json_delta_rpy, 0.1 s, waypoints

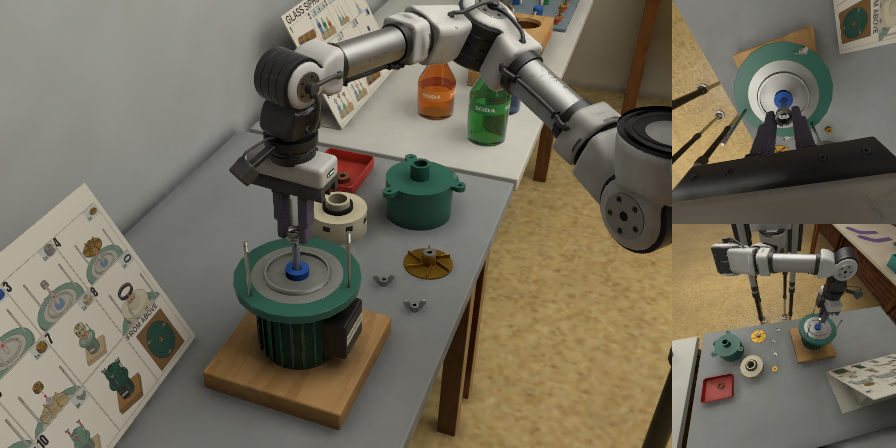R 684 143 246, 1 0 -100, 100 -7 1, 22. Base. Camera 296 899 845, 33 -75 -57, -92 -39 -1

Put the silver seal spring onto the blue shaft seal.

{"arm": {"position": {"x": 0.0, "y": -0.5, "z": -8.2}, "rotation": {"roll": 0.0, "pitch": 0.0, "yaw": 10.4}, "grip": 0.00}, "base": {"forward": 0.0, "left": -0.1, "turn_left": 0.0}}
